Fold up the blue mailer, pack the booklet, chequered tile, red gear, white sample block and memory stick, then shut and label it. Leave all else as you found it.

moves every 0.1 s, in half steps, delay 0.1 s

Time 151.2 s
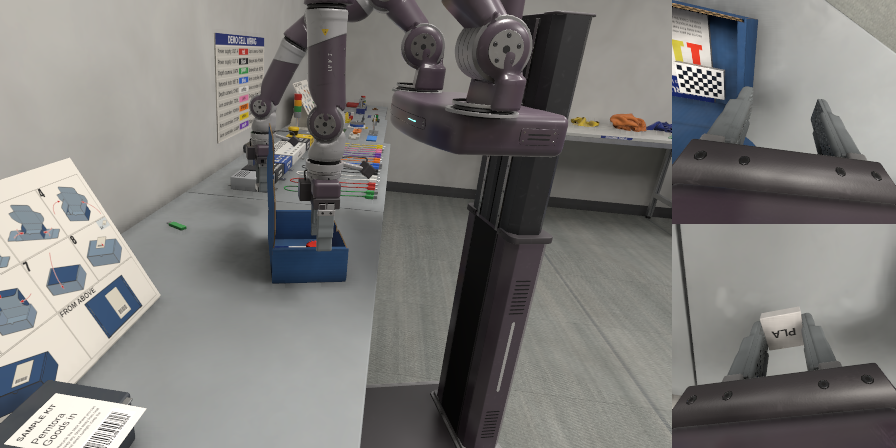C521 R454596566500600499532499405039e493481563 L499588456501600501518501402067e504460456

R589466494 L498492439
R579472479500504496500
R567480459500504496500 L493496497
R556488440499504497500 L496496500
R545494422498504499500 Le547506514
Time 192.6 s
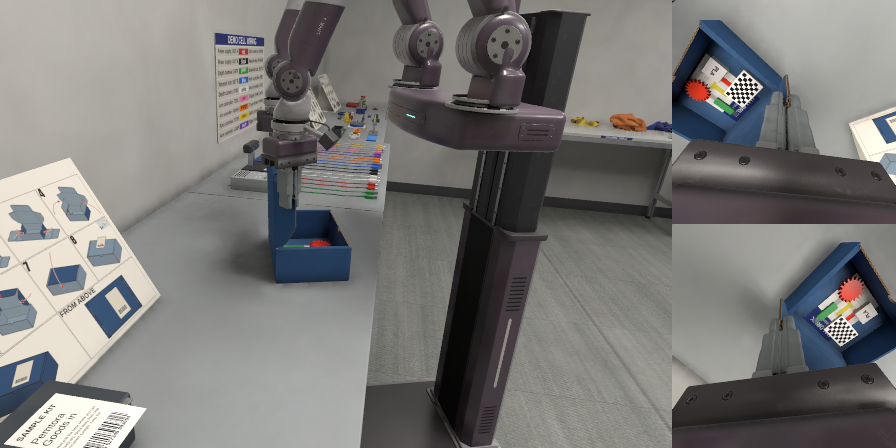C521 R469569533502600498591497459002e498451543 L482571459501600500429501430006e516453462

R501500498499500502526 L502502501500500500522
hold
hold
hold
hold
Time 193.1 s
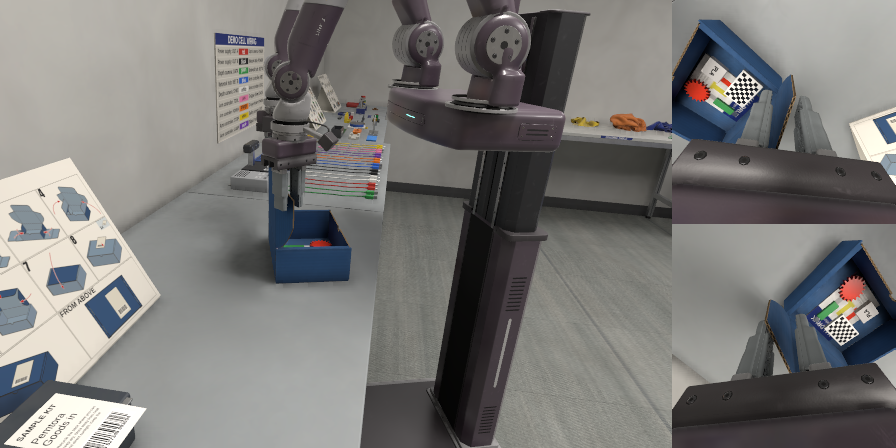C521 R468570532501600498591498459028e498451543 L482572459501600501429501430028e516453462

hold
R504496502 L502496501
R504480502 L502478501
R503460499 L503456499
R504456502498502499500 L504452497502496501500
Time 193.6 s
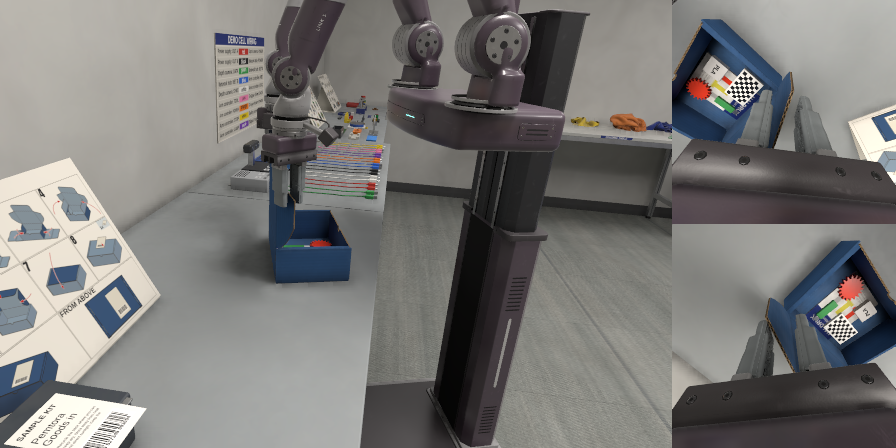C521 R469567532501600498591498459028e499449543 L482569459501600501429501430028e517452462

R501462507495508497500 L505460494506490501500
R498478513489516495500 L505476489513484500500
R497492516483524494500 L503492486518478500500
R494498517481526493500 L502498483521472499500
R496500518481526493500 L504498482521472499500
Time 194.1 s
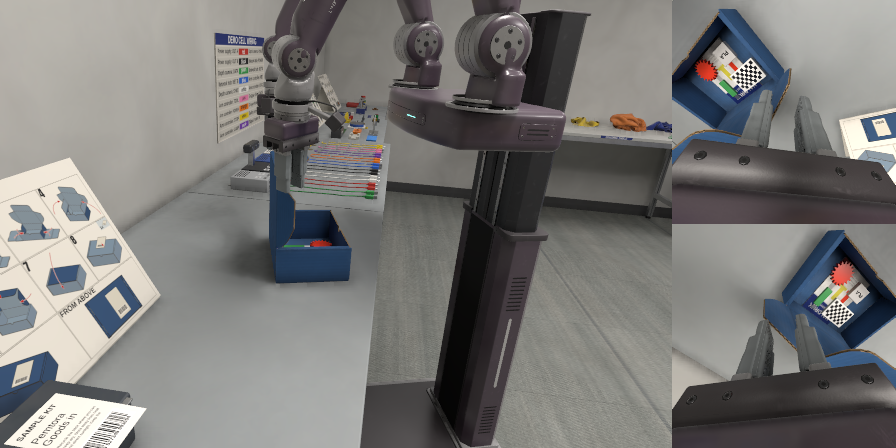C521 R468560535504599488584490447028e502444549 L483562456499599511440509420028e521446458

R498500519481526493500 L506496483520472501500
R498498519481526493500 L506496483520472501500
R497498521481526493500 L506496483521472502500
R495498520481528493500 L504498482521474502500
R496498518482528491500 L502498481520474501500
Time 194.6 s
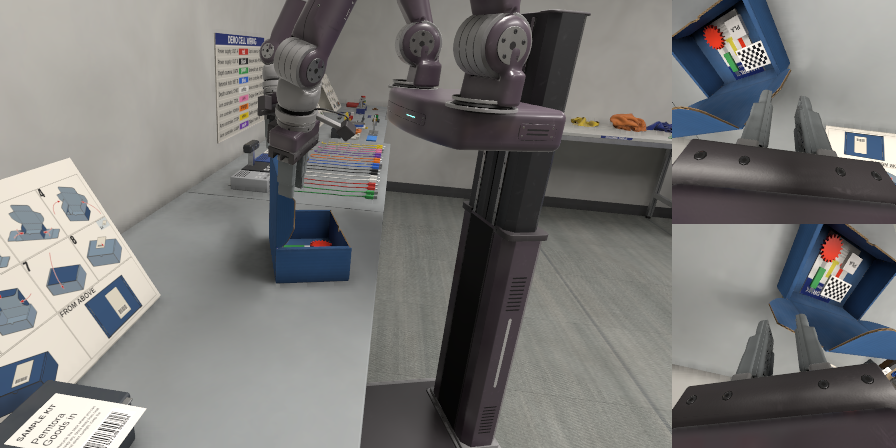C521 R466560540506595469568473431028e500447558 L484561451493595530463526411028e523448449

R496500518482526491500 L505498480520472501500
R495508520481526493500 L505506480520472501500
R495516520481526493500 L504516482521472499500
R495524520481526493500 L502526481521472499500
R493532519481526493500 L502534481520472501500
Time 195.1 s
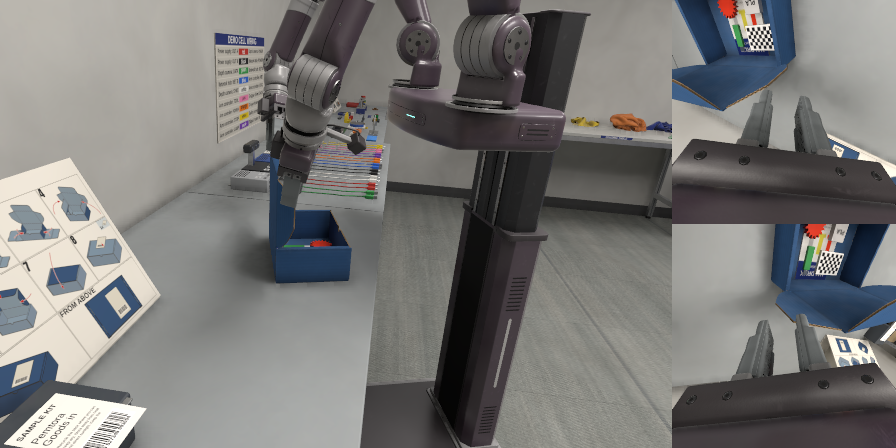C521 R464563545503587451546456423028e497452568 L484563446483588545487543411028e525452440

R495538520481528493500 L503540479520472501500
R496538518483528494500 L503540479519474502500
R498524513488518497500 L503526488513482502500
hold
L503500499
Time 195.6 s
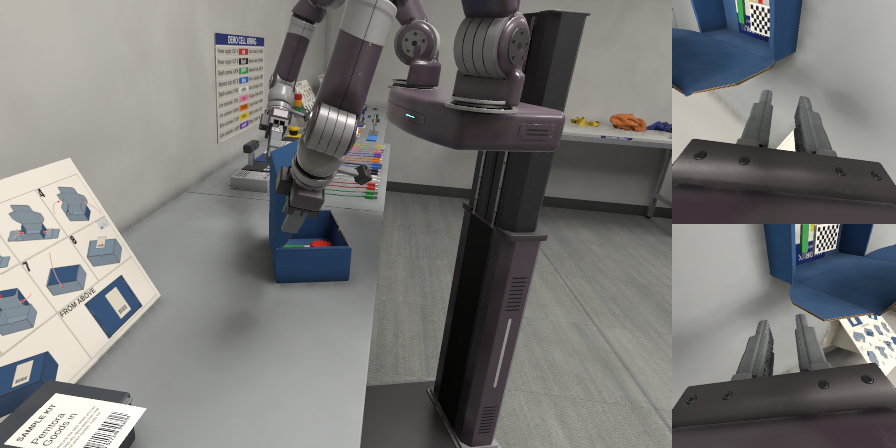C521 R462571550496579439526442423028e494463577 L484573442473580554505557418028e525464430

hold
hold
hold
R498498486500500500472 L501498516500500496472
R495498473 L503498530502500492500
R493498468 L503498535502500492500
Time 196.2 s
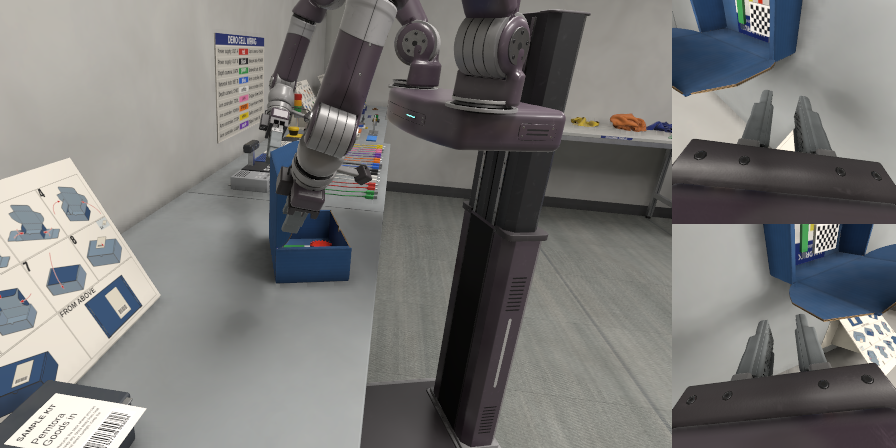C521 R462571548496579439527442423026e494463576 L484573443474580553506557418013e524464431

R495496469 L501498534502500492500
R498496472 L500498531
R502498477 L501498525501502498500
R508498484 L504500520
R512498488 L506500516500500500500
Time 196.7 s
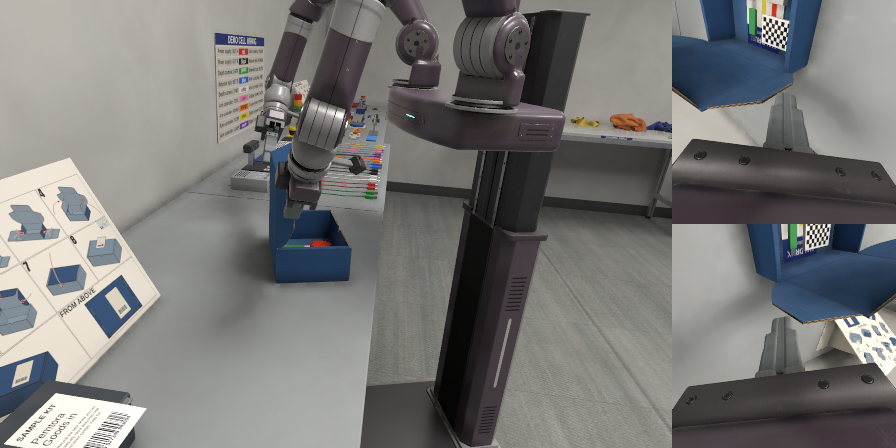C521 R461571541496579439526442423000e493463571 L484573451478581554509557418000e522463436

R522498491500500500500 L509502513
R528500493502500496500 L512502512499500497500
R530502492503500488500 L515502514497500492500
R530502492507500481500 L515502514497498488500
R520500496504500487500 L509502509498500490500
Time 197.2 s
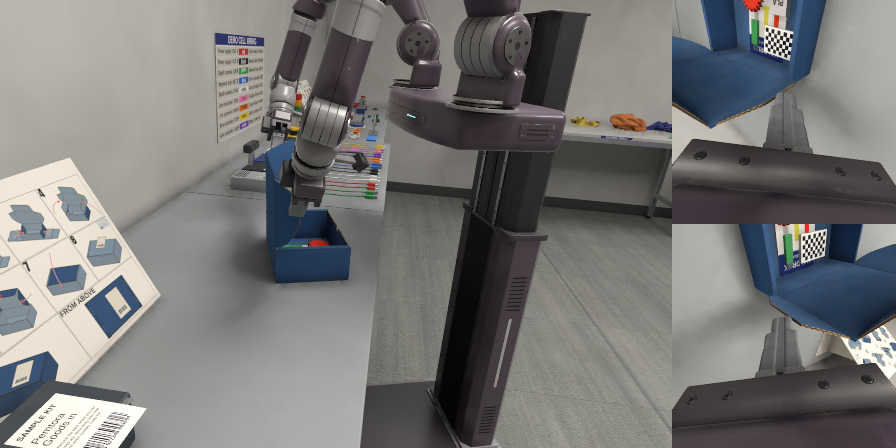C521 R467571538499581441524443422000e494461569 L487573455481583553511556418000e522462438

R510500498
L502500501500500500500
hold
hold
hold
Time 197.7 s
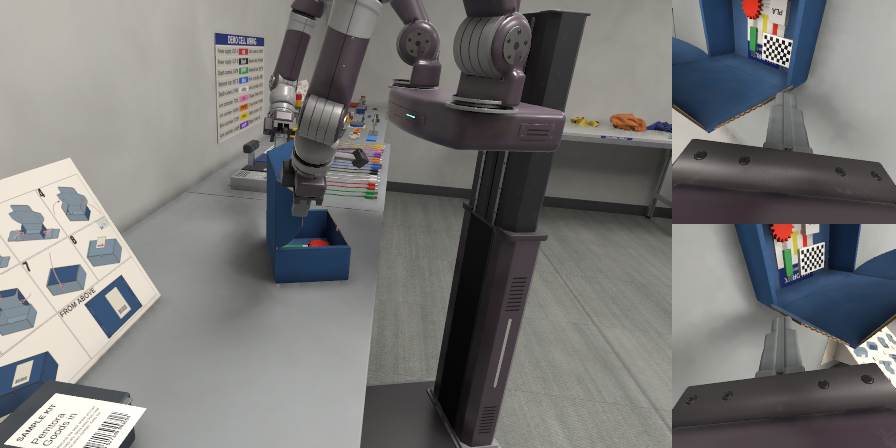C521 R469571538504582442521443421000e494461568 L487573456485584552514554417000e521461439

R512500490508498488500 L507500512500498491500
R520502481514496476500 L513502524499496479500
R527504473518496473500 L517504535497496474500
R529506467519498476500 L516506541495498473500
R528506465518498477500 L512506544493500472500
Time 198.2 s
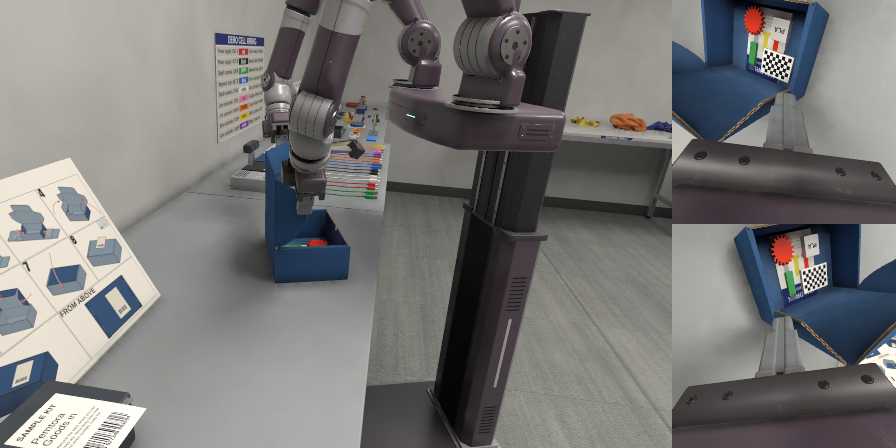C521 R473572533519586452514449415000e491460562 L490574461496586551523550417000e518460442

R524504465518496477500 L509506542492502471500
R515504474519494478500 L500506531489504472500
R504504482523494480500 L496504518487506472500
R500504487525494481500 L495502511487508472500
R501504489524494483500 L496502509485508475500
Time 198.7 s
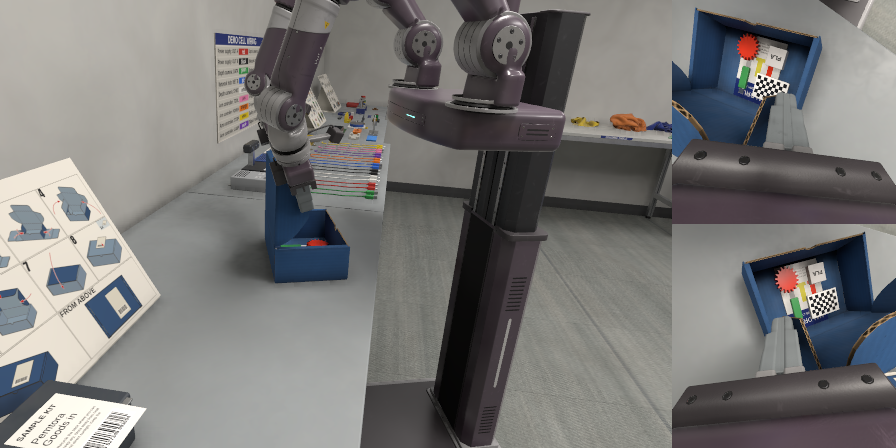C521 R477573527536588468509463408000e487461550 L491575469519588543531536412000e508461451

R501502494516496490500 L497502505489504486500
hold
L502500501500500500500
hold
R502500501 L502500501
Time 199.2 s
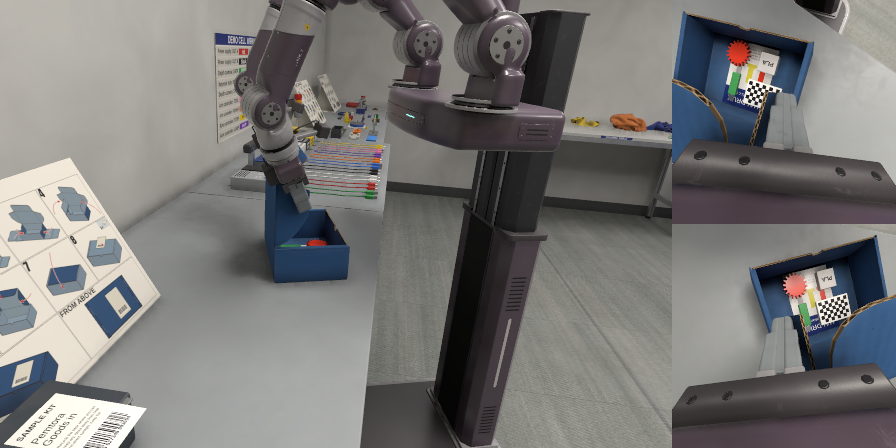C521 R477574525544588480509474404000e485464545 L490576470532588535532525409000e504464455

R499508502499498502500 L502508501499500502500
R498516504502496505500 L504516502496498505500
R505522504499498515500 L511522505495498515500
R514522503494500526500 L519524507494500526500
R521522503492500534500 L525526508494500530500
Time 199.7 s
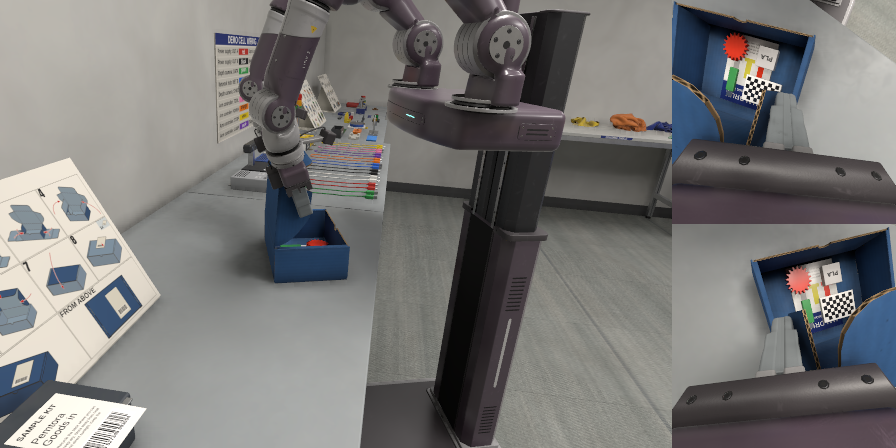C521 R477578526537591480513474404000e486465545 L490579470523591533531526408000e505464456

R521520503491500536500 L524528510491500531500
R520522505492500534500 L522530509491500531500
R517524506494500535500 L522532506491500531500
R514526507496500536500 L521534503487500531500
R514526507498502532500e546514507 L519534502486500529500e574534522
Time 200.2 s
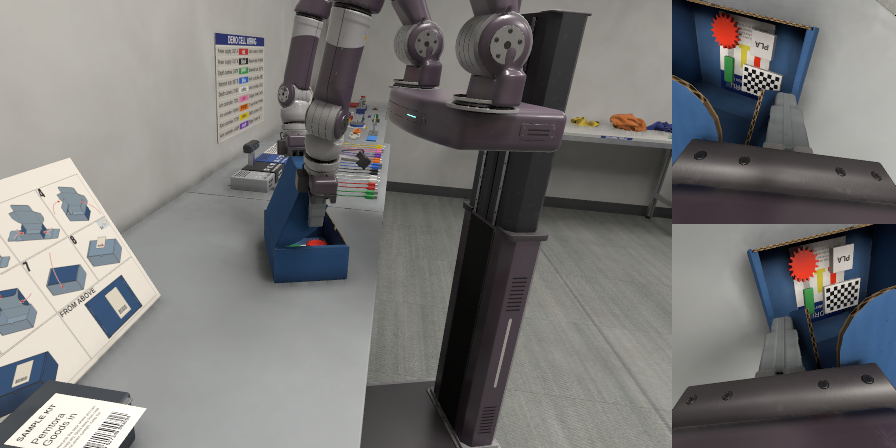C521 R482584527505596474522473406000e496462547 L496585471492596526522527406000e519463459

R514522507501502525500e505506498 L517530502488500521500e536524517
R510520507504500520500e496502494 L515524501488498512500e502512514
R506518505503500517500e500506496 L512524497487498509500e487510514
R510520507506502516500 L519526494485498508500e483514516
R514520511509502513500e526514497 L523522493484498506500e487514518
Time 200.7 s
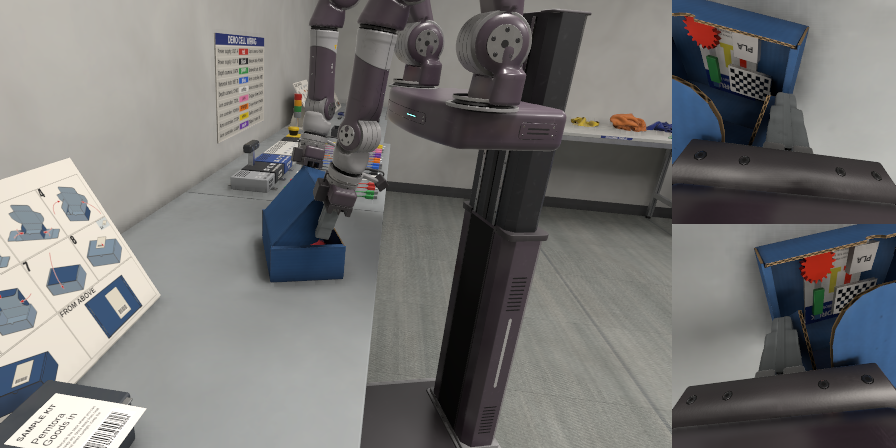C521 R485590530485596475526480406000e502466547 L499592471474596515519520404000e529468463

R514510509506502510500e505508494 L519514494488498503500e495510515
hold
hold
hold
hold
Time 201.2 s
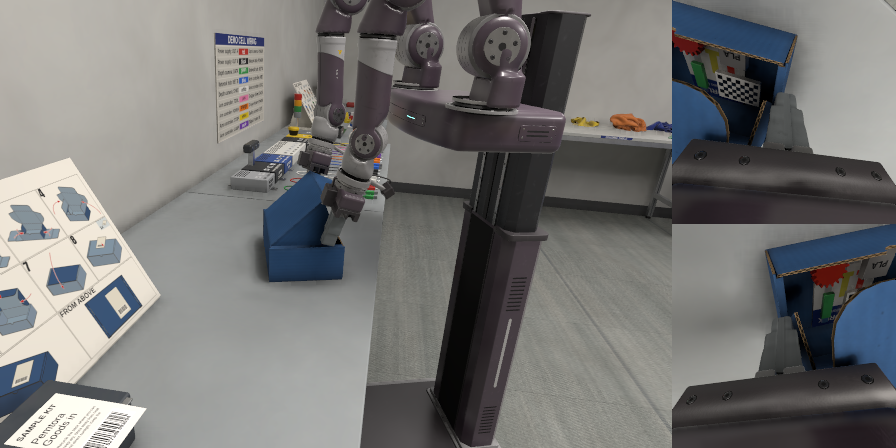C521 R487593531479596479526485405000e505469545 L502595470472596508519514403000e527470466

hold
R497482516498502495500
R495462529494504490500
R490434520490502484500
R488410503489500477500
R488404483488498474500
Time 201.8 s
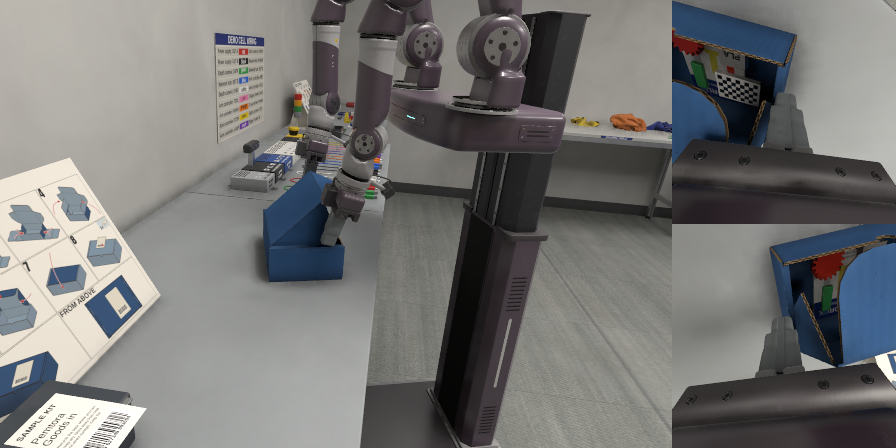C521 R486584535486596475523479405000e500460551 L502595470472596508520514403000e527470466

R489414463488498474500
R487438440489498477500e489452472
R486464420491498482500
R482496409494500488500
R477524405
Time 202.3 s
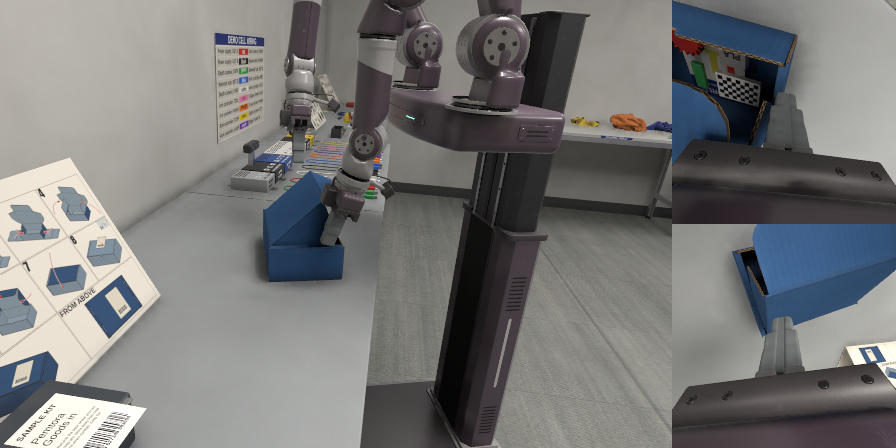C521 R482565522506594466519466408000e494443546 L502595470472596508519514403000e527470466

R477538409
R484542419
R504540451
R525538485
R528528502 L504494500
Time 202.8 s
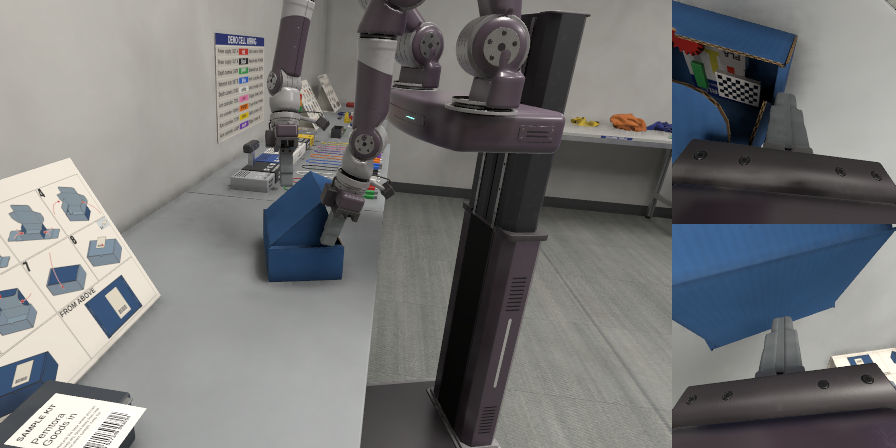C521 R477574502508594466517465408000e491454530 L502594470472596508519514403000e527470466

R520520505 L510488498501502498500
R514514503 L515480492504504495500
R513512502 L521470488509506491500
R508508502 L533456501511506483500
R506506501 L543444516512504475500
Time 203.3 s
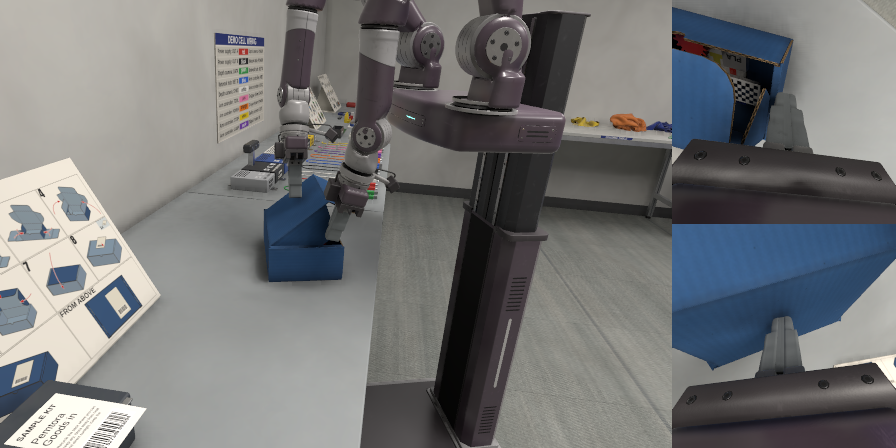C521 R483580502507593465517464408000e491459529 L505591469475596511518516403000e527465462

L542444547515502474500
R504502502 L532456576514500476500
L523480595511500483500e466482570
L512500608509502495500e487506587
L507512614508502502500e500518596
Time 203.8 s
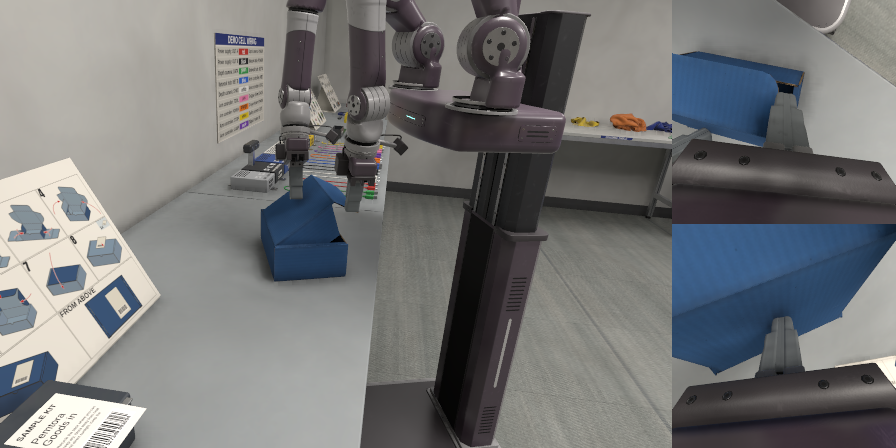C521 R483581502507594465518465408000e491459529 L515578483496597522520523405000e518453470

L506518607
L505512567505500503500
hold
L503498504
hold
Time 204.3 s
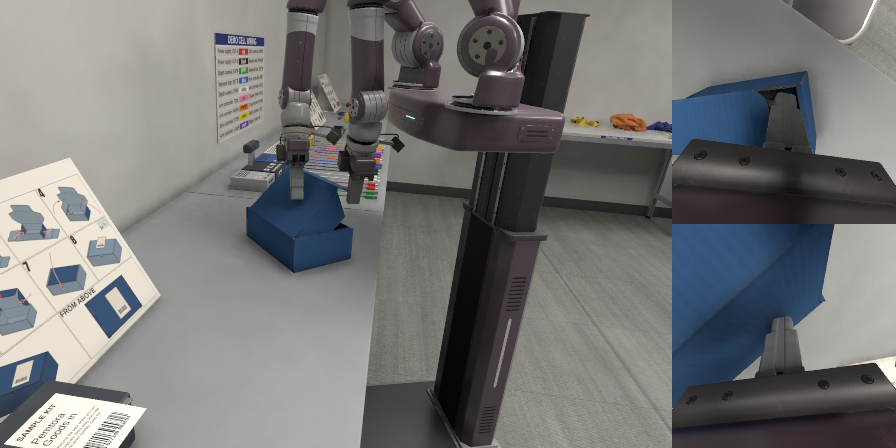C521 R483581502508593465517464408000e491460529 L516582503495597525520525405000e520456488

R501500498 L500500500
R498500499 L497500501 B498500500
R492498498 L494498499 B496500500
R487498498 L487498498 B493500500
R484500497 L484500497 B491500500
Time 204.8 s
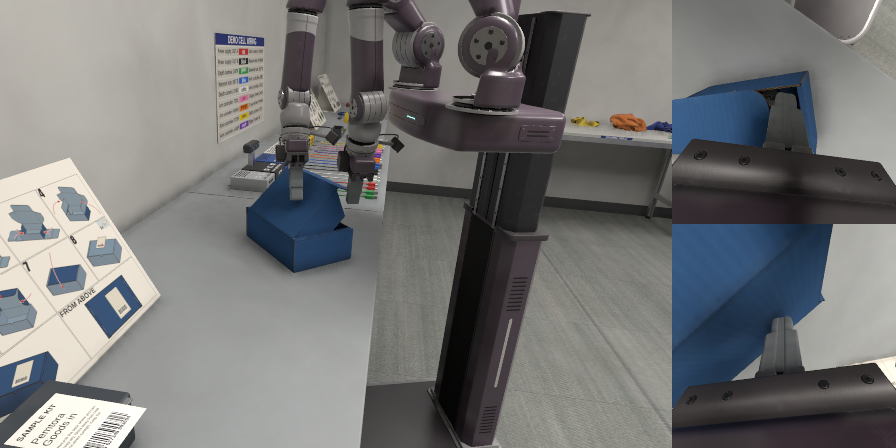C521 R483581502508593465517464408000e491460529 L516582503495596526519526406000e520456487

R479498497 L479500497 B488500500
R478498496 L476498495 B487500500
R476498495 L475498497 B486500500
R475500497 L473500496 B486500500
R475500497 L474500494 B486500500
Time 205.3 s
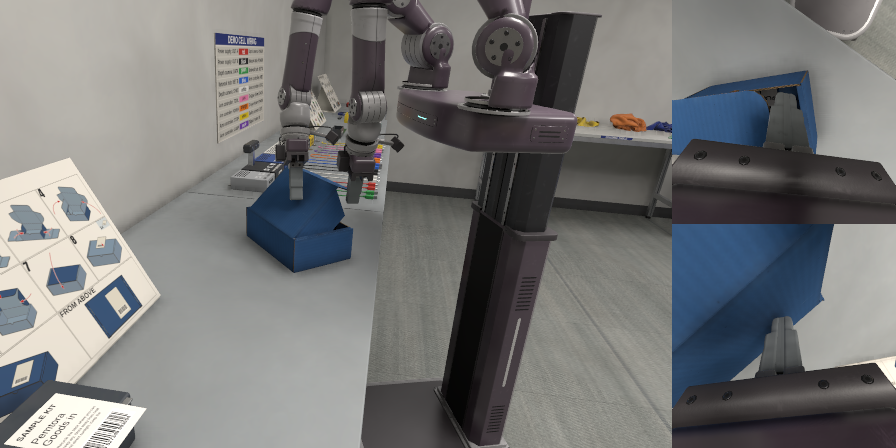C521 R483581502508593465517464408000e495461530 L516581503495596526519527406000e522456486

R476500495 L476498495 B487500500
R479500497 L479498497 B488500500
R484500497 L486500497 B490500500
R490500497 L490500497 B493500500
R495498497 L494498499
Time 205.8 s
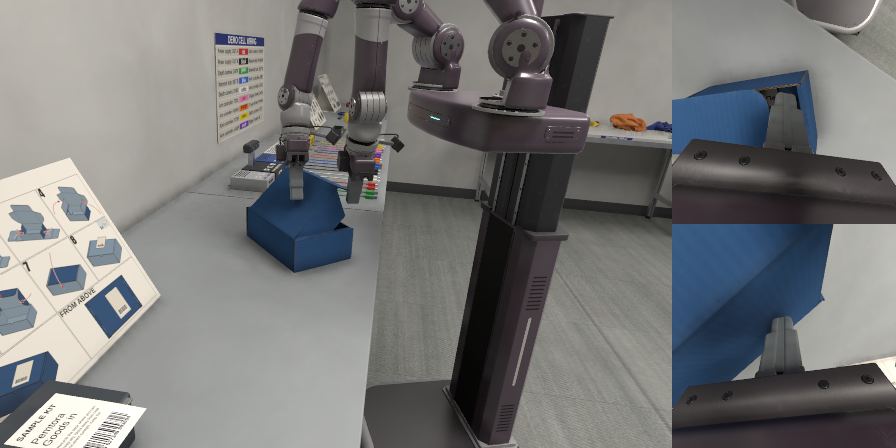C521 R483581502508593465517464408000e500462532 L516582503495596526519527406000e525457486

hold
R500500500
hold
hold
L511492492
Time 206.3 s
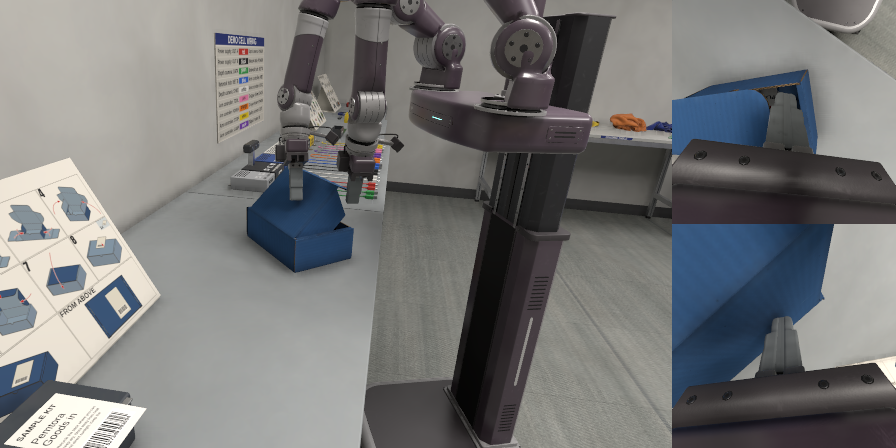C521 R483582502508593465517464408000e500463532 L515582503495596526519526406000e525457486

R504498502500496500500 L519486485500498500500
R506502501500486500500 L519484489500494500500
R508504502502476501500 L515482496500488500500
R510506503502470501500 L513480502500484500500
R510508503499468502500 L511480505501484498500
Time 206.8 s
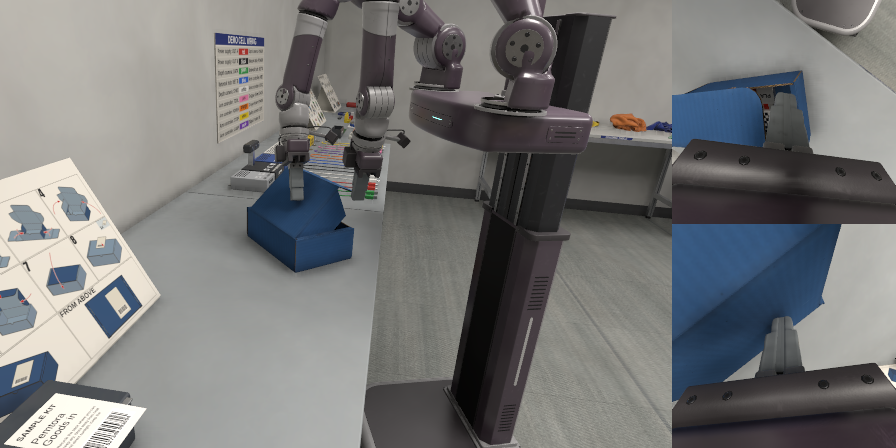C521 R484582502511594467527465410000e500463532 L519578501494596526524527407000e529453484

R510508503499466502500 L511480505501484498500
R509508504501468503500 L510482507500484500500
R507508503501474503500 L507490517501484498500
R505506503502482501500 L505498527501484498500
R505506503500490500500 L499506535502484496500
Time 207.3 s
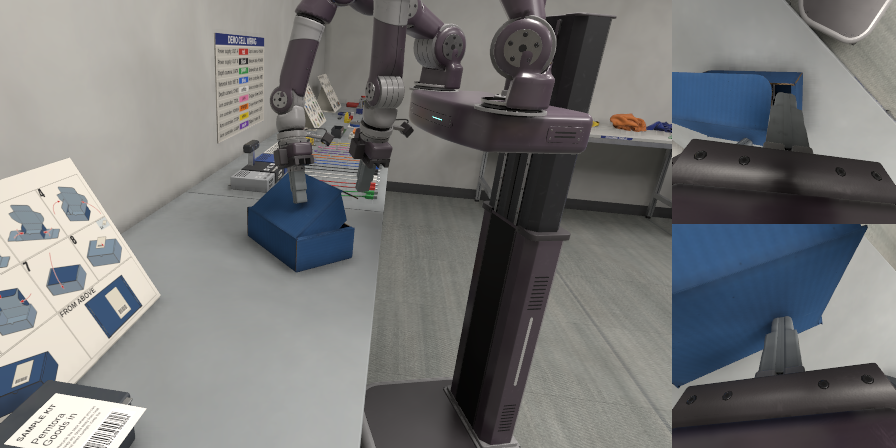C521 R486583503519594471552466422000e499466531 L521574503491596525539527412000e534449486

L497512543502486496500
R504506502 L495516547502486496500
R504504502 L495516547502486496500
R504504502 L493514546504486497500
R504504502 L495514542504486497500
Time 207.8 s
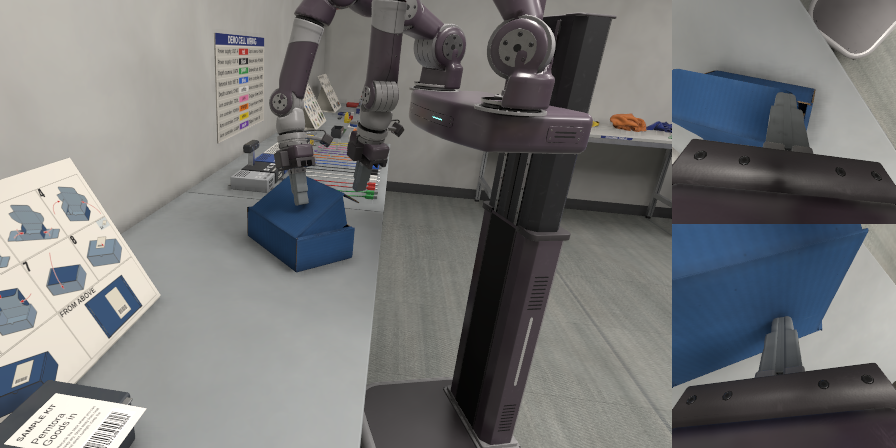C521 R486585503520594472555465424000e499467531 L519577514490597524552526418000e534453496

L499508526
hold
L503498499500500500500
hold
hold
